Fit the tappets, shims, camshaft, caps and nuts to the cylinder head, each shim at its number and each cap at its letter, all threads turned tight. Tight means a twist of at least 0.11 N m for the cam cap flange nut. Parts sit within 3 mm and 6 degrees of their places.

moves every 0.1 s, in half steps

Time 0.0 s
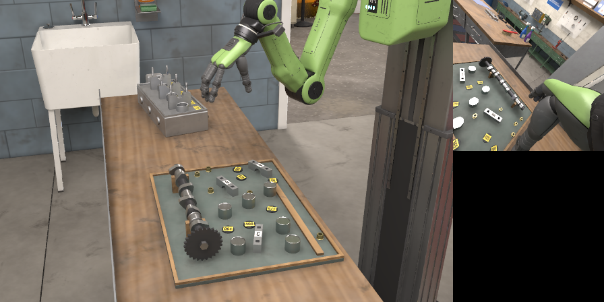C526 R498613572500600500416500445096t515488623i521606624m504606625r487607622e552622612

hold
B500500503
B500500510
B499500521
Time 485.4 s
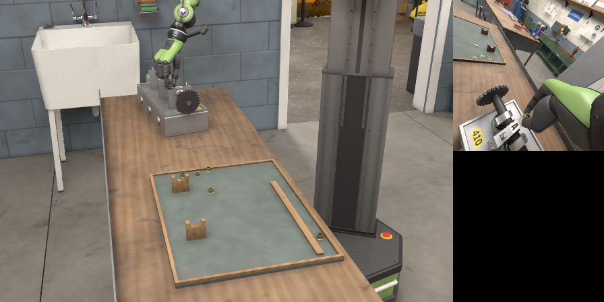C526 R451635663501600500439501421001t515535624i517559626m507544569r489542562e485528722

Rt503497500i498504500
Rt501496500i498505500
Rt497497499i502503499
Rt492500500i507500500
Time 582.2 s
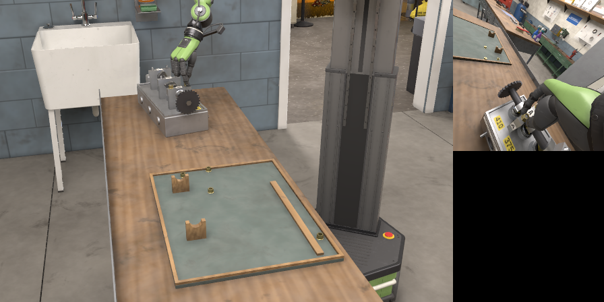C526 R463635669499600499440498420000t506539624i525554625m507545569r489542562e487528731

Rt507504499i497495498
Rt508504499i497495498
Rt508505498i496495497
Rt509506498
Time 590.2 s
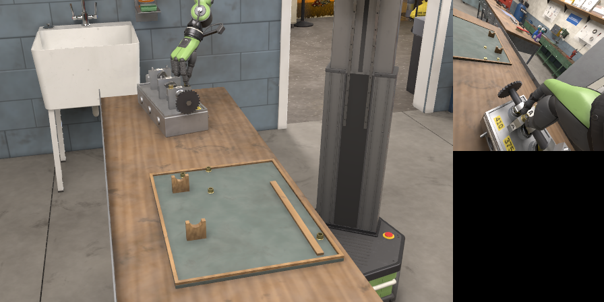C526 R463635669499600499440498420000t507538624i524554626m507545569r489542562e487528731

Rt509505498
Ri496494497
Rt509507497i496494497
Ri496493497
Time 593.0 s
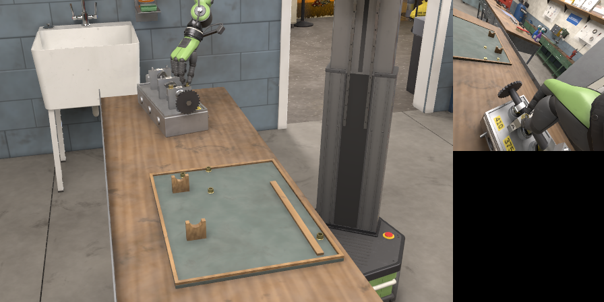C526 R463635669499600499440498420005t516533624i516560626m507545569r489542562e487528731

Rt497497499i504502499
Rt491501500i508499500
Rt488505500i511496500
Rt491507500i509494500
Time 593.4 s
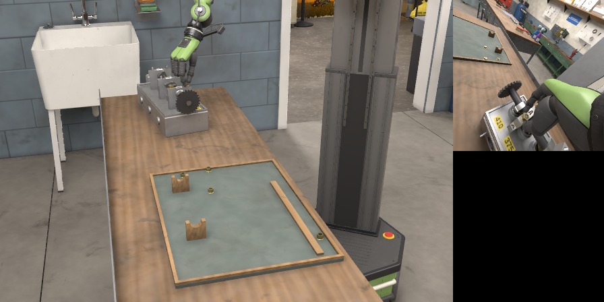C526 R463635669499600499439498420006t508532624i523560626m507545569r489542562e487528731

Rt497507499i503494499
Rt504508499i498492498
Rt507509499i495491498
Rt508505500i496494499
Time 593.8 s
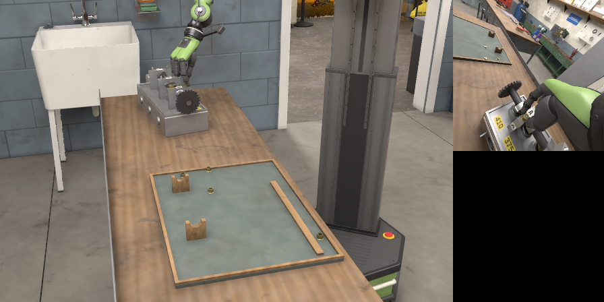C526 R463635669499600499439498420000t506539624i525553625m507545569r489542562e487528731

hold
Ri497495498
Rt508505498i497495497
Rt509505498i496495497
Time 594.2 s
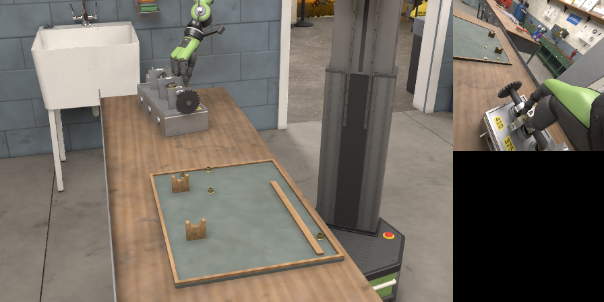C526 R464635669499600499440498420000t507538624i523555626m507545569r489542562e487528731

Ri495494497
Rt509506497
Rt508507497i497493497
hold
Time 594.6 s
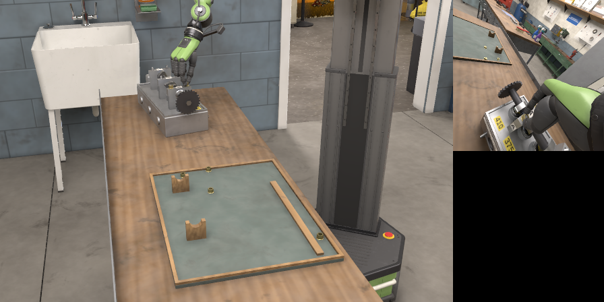C526 R464635669499600499440498420001t512535624i518558626m507545569r489542562e487528731

Rt504499500i498500500
Rt503497500i499503500
Rt502495500i499504500
Rt498496500i502503499
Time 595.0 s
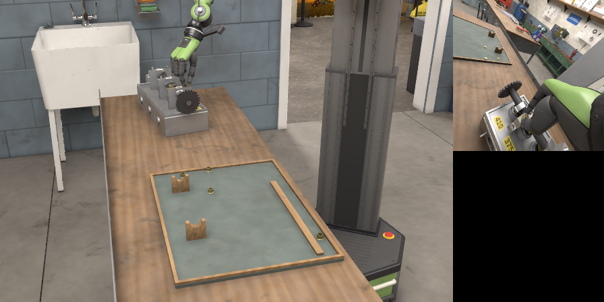C526 R463635669499600499440498420006t516532624i516561626m507545569r489542562e487528731

Rt493499500i507501500
Rt489503500i510497500
Rt489506500i510495500
Rt494507500i505493500
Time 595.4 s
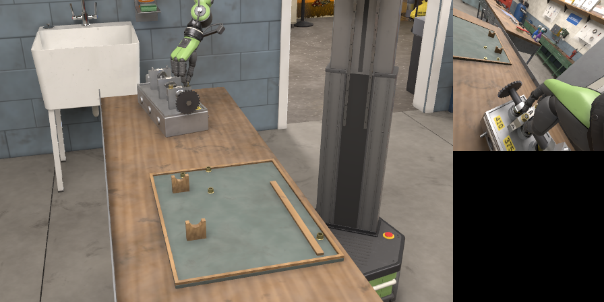C526 R463635669499600499439498420005t506533624i525559625m507545569r489542562e487528731

Rt501508500i500492499
Rt506509499i495491498
Rt507508499i495491498
Rt507505499i496495498
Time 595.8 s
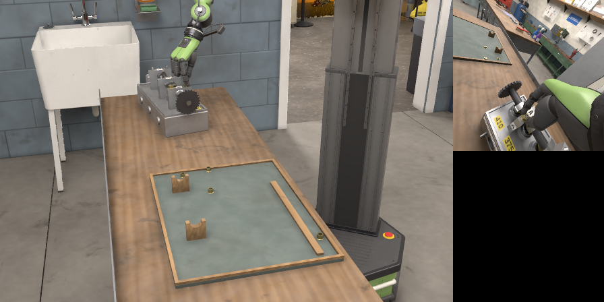C526 R464635669499600499440498420000t506539624i524554626m507545569r489542562e487528731

Rt508504499i497495498
hold
Rt509505498i497495497
Rt509505498i496494497
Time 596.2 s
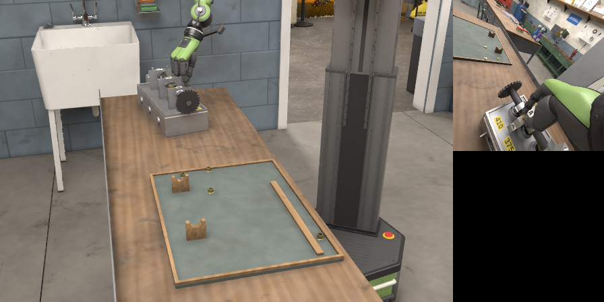C526 R463635669499600499440498420000t508537624i522555626m507545569r489542562e487528731

Rt509506498i496494497
Ri496493497
Rt507508497
hold
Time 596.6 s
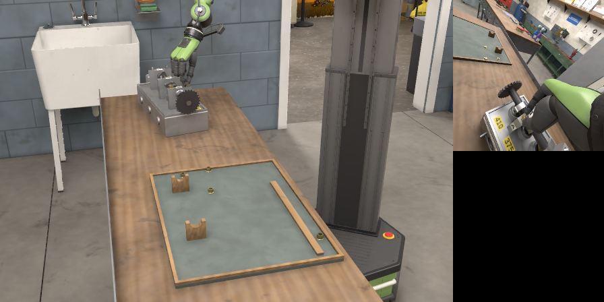C526 R463635669499600499440498420002t513535624i516558626m507545569r489542562e487528731

Rt503498500i499502500
Rt502495500i499504500
Rt500495500i500504500
Rt496497500i505502500
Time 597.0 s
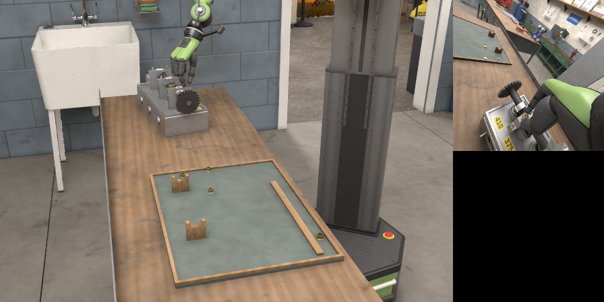C526 R463635669499600499440498420007t516531624i515561626m507545569r489542562e487528731

Rt490501500i509498500
Rt488505500i511495500
Rt492507500i508494500
Rt499508500i502493499
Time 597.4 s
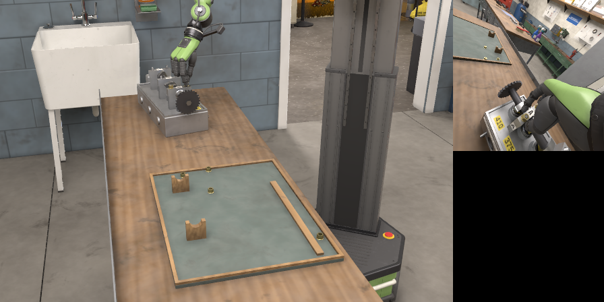C526 R463635669499600499439498420003t504534624i527558626m507545569r489542562e487528731

Rt505509499i497492498
Rt507509498i494491497
Rt507505499i496494498
Rt507504499i497495498
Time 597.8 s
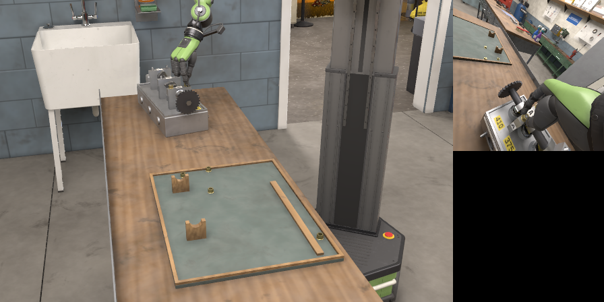C526 R464635669499600499440498420000t506539624i524554625m507545569r489542562e487528731

Rt508504499i497495498
Rt508504499
Rt508505498i496495497
Rt509506498i496494497
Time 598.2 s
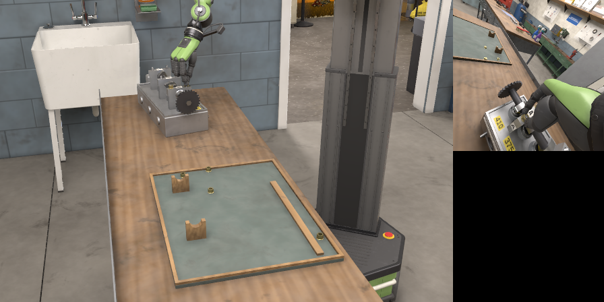C526 R463635669499600499440498420000t508537624i522556626m507545569r489542562e487528731

Ri496493497
Rt508507498
Rt507508497
Rt504499500i499501500
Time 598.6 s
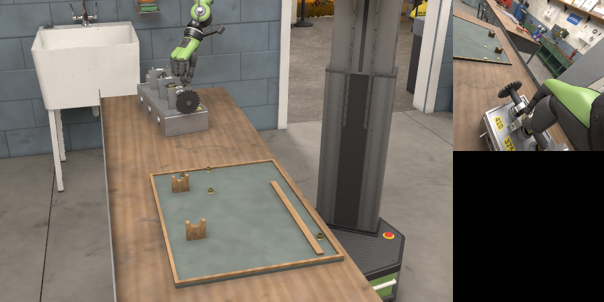C526 R463635669499600499440498420002t514535624i517558626m507545569r489542562e487528731

Rt503496500i499504500
Rt502495500
Rt497497500i502502500
Rt491500500i507500500
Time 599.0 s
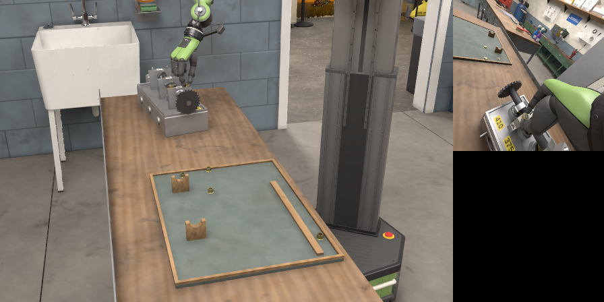C526 R463635669499600499440498420007t517531624i516561625m507545569r489542562e487528731

Rt488504500i511497500
Rt489506500i510495500
Rt496507499i504494499
Rt503508499i498492498
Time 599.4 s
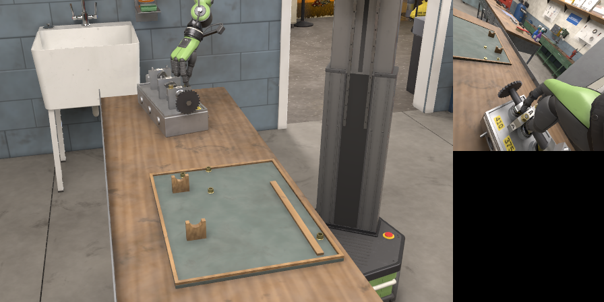C526 R463635669499600499439498420003t504534624i527558626m507545569r489542562e487528731

Rt507509499i495490498
Rt508505500i496493499
hold
Rt508504499i497495498
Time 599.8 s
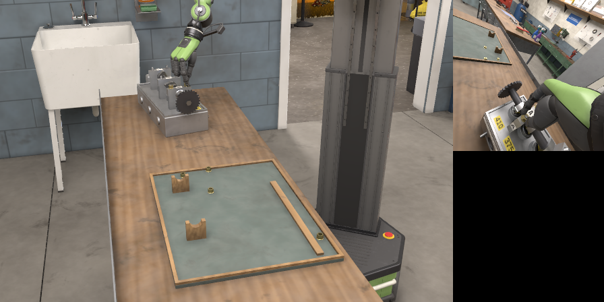C526 R463635669499600499440498420000t507538624i524554626m507545569r489542562e487528731

Ri497495497
Rt509505498i496495497
Ri496495497
Rt509506497i496494497
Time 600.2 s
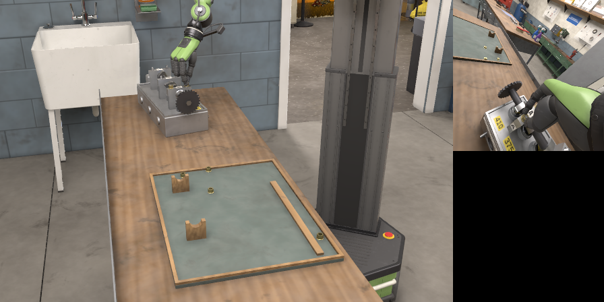C526 R463635669499600499440498420000t509536624i521556626m507545569r489542562e487528731

Rt508507497i496493497
Rt508508497
Rt504499500i498500500
Rt503497500i499502500
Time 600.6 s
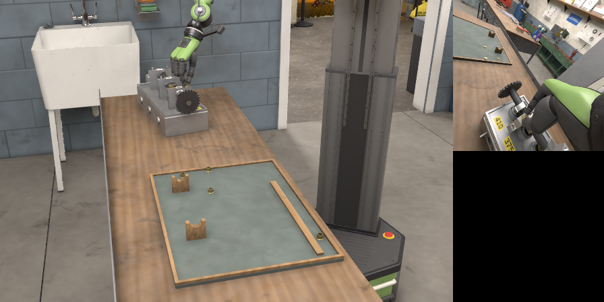C526 R463635669499600499440498420002t514535624i516558625m507545569r489542562e487528731

Rt502495500i499504500
Rt499496500i501503500
Rt494498500i506501500
Rt490502500i510498500
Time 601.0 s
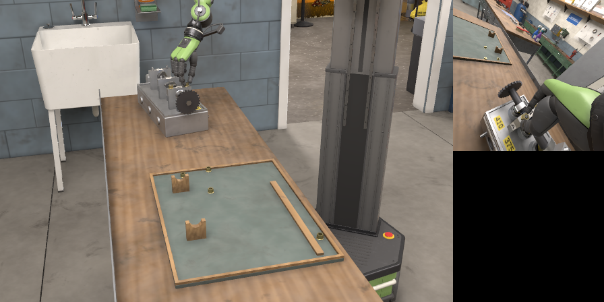C526 R463635669499600499440498420008t514530624i517562626m507545569r489542562e487528731

Rt489506500i511495500
Rt493507500i506494499
Rt500508500i501493499
Rt505509499i496491498
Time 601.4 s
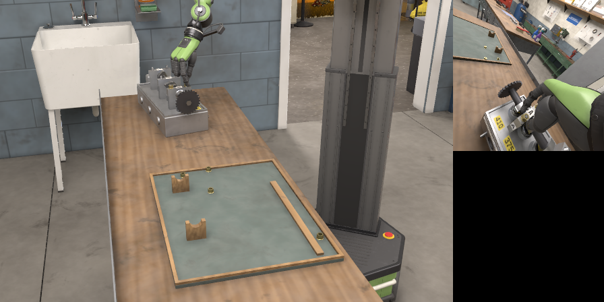C526 R463635669499600499439498420000t504537624i527556625m507545569r489542562e487528731

Rt507508499i495491498
Rt507505499i496495498
Rt507504499
Rt508504499i497495498
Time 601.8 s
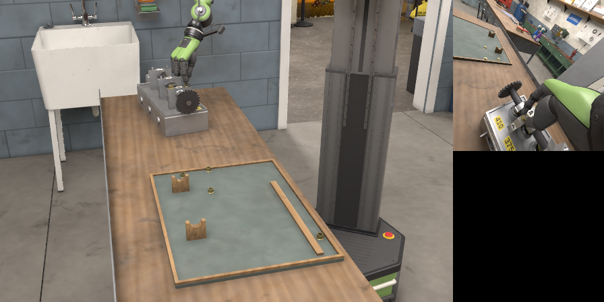C526 R464635669499600499440498420000t507538624i524554625m507545569r489542562e487528731

Rt509505499i497495498
Rt509505498i496495498
Rt509506498i496494497
Ri496493497
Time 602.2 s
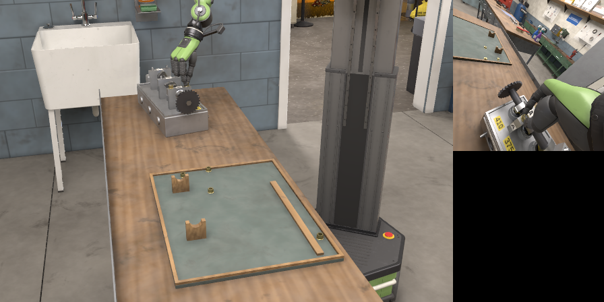C526 R464635669499600499440498420000t510536624i520557626m507545569r489542562e487528731

Rt508507497
Rt507508497
Rt504498500i499501500
Rt502495500i499504500
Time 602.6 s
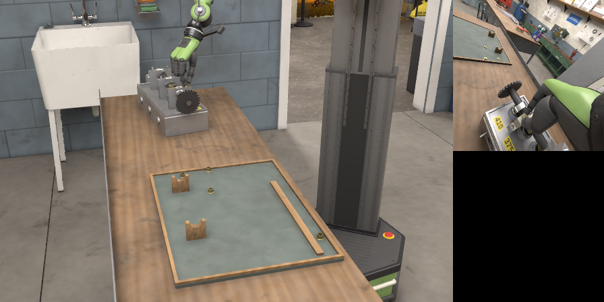C526 R463635669499600499440498420002t515535624i516558626m507545569r489542562e487528731

hold
Rt496497500i503502500
Rt491501500i508499500
Rt488504500i511496500
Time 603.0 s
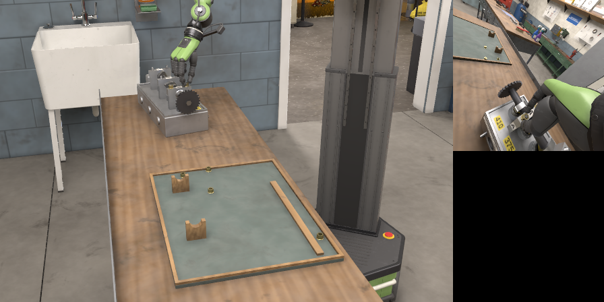C526 R463635669499600499440498420008t513531624i519561626m507545569r489542562e487528731

Rt491507500i509494500
Rt497507500i503494499
Rt504508499i498492498
Rt507509498i495491497
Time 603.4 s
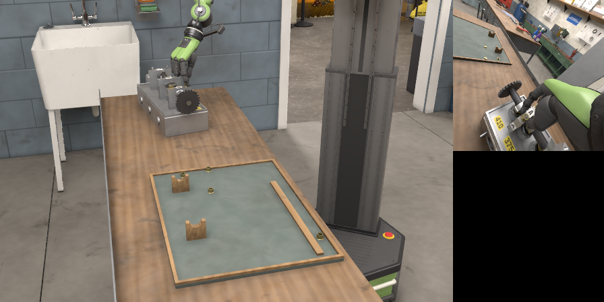C526 R463635669499600499439498420000t504537624i527555625m507545569r489542562e487528731

Rt508505499i496494498
hold
Ri497495498
Rt508504499i497495498
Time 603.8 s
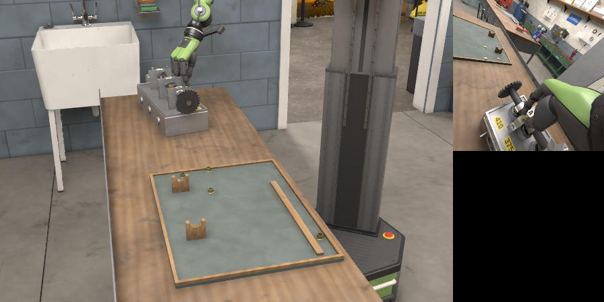C526 R463635669499600499440498420000t507538624i524554625m507545569r489542562e487528731

Ri496495498
Rt509505498i496495498
Rt509506497i496494497
Rt509507497i497493497
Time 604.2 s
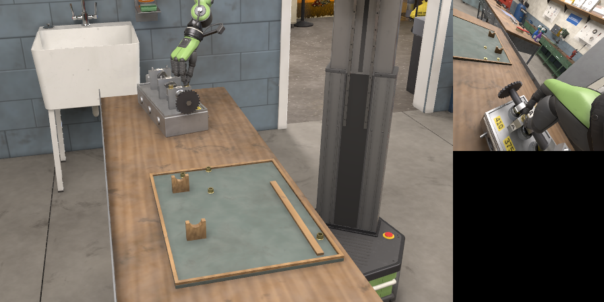C526 R464635669499600499440498420000t511536624i519557626m507545569r489542562e487528731

hold
Rt504499500i498501500
Rt502496500i498503500
Rt502495500i499504499
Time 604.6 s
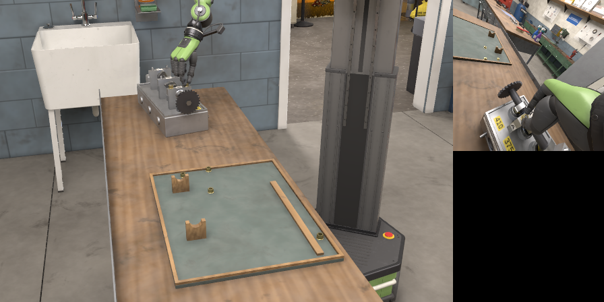C526 R463635669499600499440498420004t516534623i516559626m507545569r489542562e487528731

Rt498496500i502503499
Rt493499500i507501500
Rt489503500i510497500
Rt489506500i510495500
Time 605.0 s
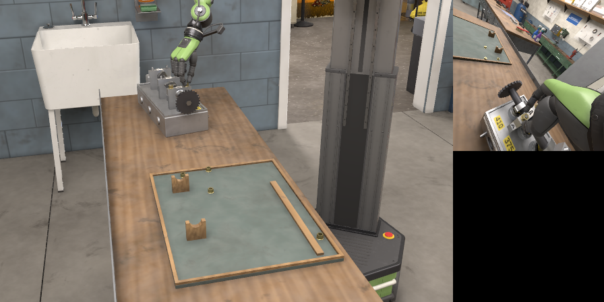C526 R463635669499600499439498420007t510531623i522561625m507545569r489542562e487528731

Rt494507500i505494500
Rt501508500i499493499
Rt506509499i495491498
Rt507508499i495491498
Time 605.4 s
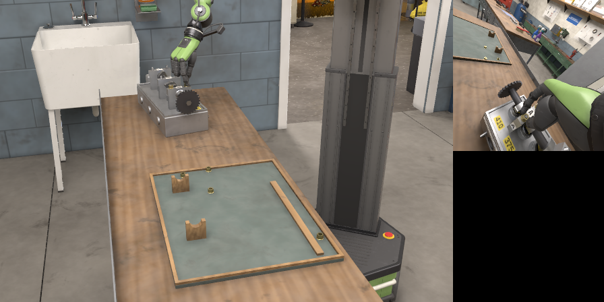C526 R463635669499600499439498420000t506539624i525554625m507545569r489542562e487528731

Rt507504500i497495499
Rt508504499
Ri497496498
Rt509504498
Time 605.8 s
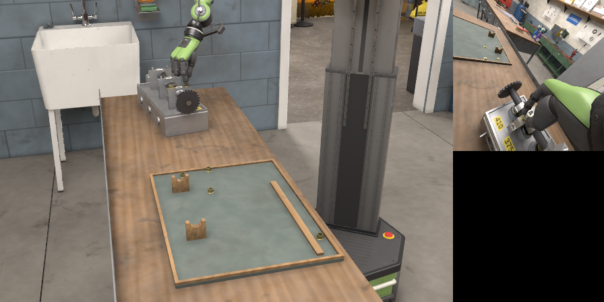C526 R463635669499600499440498420000t507539624i524554626m507545569r489542562e487528731

Rt509505498i496495497
Rt509506498i496494497
Rt509506498i496493497
hold
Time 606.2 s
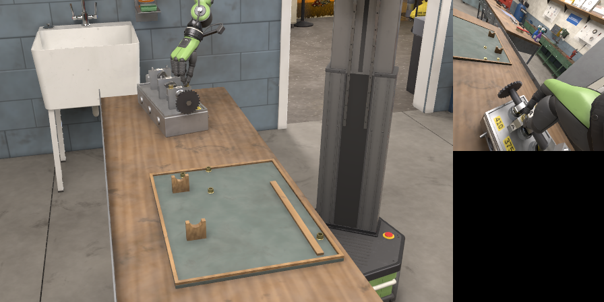C526 R463635669499600499440498420000t512536624i518557625m507545569r489542562e487528731

hold
Rt503497500i499502500
Rt502495500i499505500
Rt501495500i500504500
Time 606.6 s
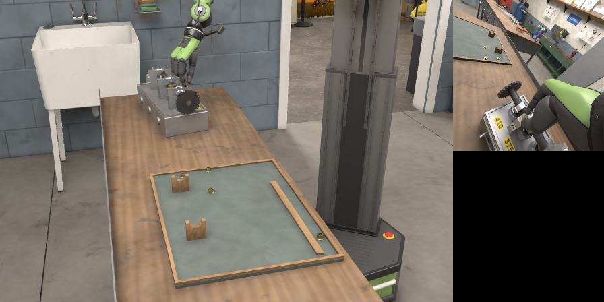C526 R463635669499600499440498420003t515534624i516559626m507545569r489542562e487528731

Rt495497500i504502500
Rt490501500i509499500
Rt488505500i511496500
Rt492507500i508494500
